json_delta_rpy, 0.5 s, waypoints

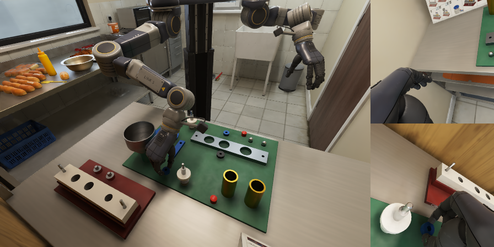R 550 -341 863, 0 0 -100, 54 -84 0, 9, tips 15 29 124, 16 62 126, 7 44 64, -10 41 57, -22 41 52. L 403 249 1012, 0 0 -100, -100 0 0, 96, tips 15 12 123, 21 -106 124, 4 -106 125, -13 -107 122, -28 -104 102. Base. Camera 898 -341 1321, -76 17 -63, 26 96 -6

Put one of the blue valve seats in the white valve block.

{"right": {"position": {"x": 28.3, "y": -54.4, "z": 68.5}, "rotation": {"roll": -0.2, "pitch": 0.1, "yaw": 11.0}, "grip": 0.00, "thumb": {"thumb_x": 1.1, "thumb_y": 12.0, "thumb_z": -3.0}, "index": {"index_x": 1.4, "index_y": -11.3, "index_z": -3.2}, "middle": {"middle_x": 0.0, "middle_y": 1.0, "middle_z": -1.3}, "ring": {"ring_x": -0.5, "ring_y": 0.6, "ring_z": -0.8}, "little": {"little_x": -0.1, "little_y": 1.2, "little_z": -1.2}}, "left": {"position": {"x": -0.2, "y": 0.1, "z": 0.1}}}
